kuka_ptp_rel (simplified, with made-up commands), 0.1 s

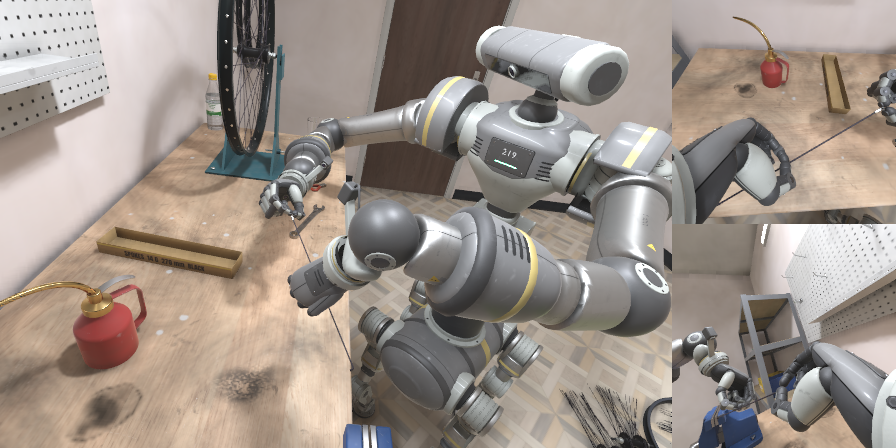R joints 36 66 -33 117 80 3 42, 601 -179 1084, 35 90 -25, 85 -19 50, 0, tips 14 31 90, 16 45 92, 5 37 58, -9 35 51, -18 34 47. L joints 95 16 -70 67 94 -79 39, 644 -54 1045, -59 -32 -74, -79 42 45, 0, tips 14 -33 90, 16 -43 91, 6 -37 57, -8 -34 51, -18 -34 47. Torso joints 223. Camera 938 215 1413, -64 -55 -54, -71 69 13

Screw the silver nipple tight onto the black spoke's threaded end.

R: PTP_REL {A1 0.04, A2 0.00, A3 -0.04, A4 -0.01, A5 -0.05, A6 0.01, A7 0.05}
